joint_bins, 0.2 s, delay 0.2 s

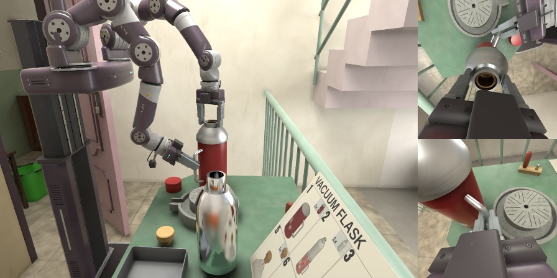R joints -7 62 74 60 0 -71 0, 423 -147 132, 81 9 -58, 12 -99 0, 11. L joints -32 59 16 66 0 40 -86, 481 -76 276, -1 0 -100, -88 47 1, 70. Torso joints 933. Base. Camera 520 -1014 539, -5 94 -33, 100 4 -2

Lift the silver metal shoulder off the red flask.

128 128 128 128 128 128 128 0 128 128 128 128 128 128 128 82 128 128 128 128
